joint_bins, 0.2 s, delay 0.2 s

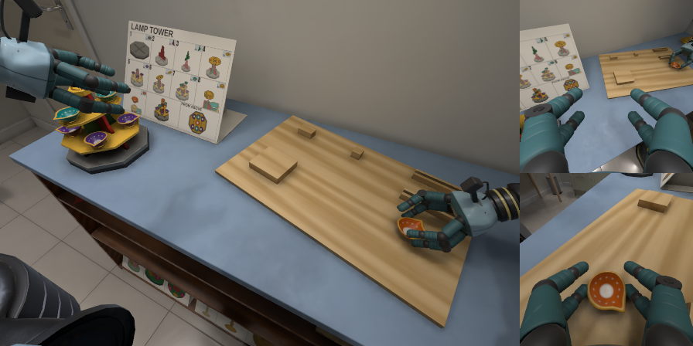R joints 54 23 -33 56 95 -102 2, 532 -113 846, -28 77 -58, 94 35 0, 46, tips 19 -31 131, 19 31 131, -19 33 131, -19 -33 131. L joints 90 126 -63 118 131 -64 59, 368 448 1094, 75 -35 -57, -42 -91 0, 64, tips 19 40 131, 19 -40 131, -19 -40 131, -19 40 131. Torso joints 593. Base. Head 27 45. Camera 125 38 1295, 63 32 -71, 45 -89 0

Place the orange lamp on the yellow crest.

130 130 130 134 130 125 135 106 128 128 128 128 128 128 128 128 128 128 129 128 128 128 128 128 128 128 128 147 128 128 128 128 128 128 128 128 128 128 128 128 128 128 128 128 128 128
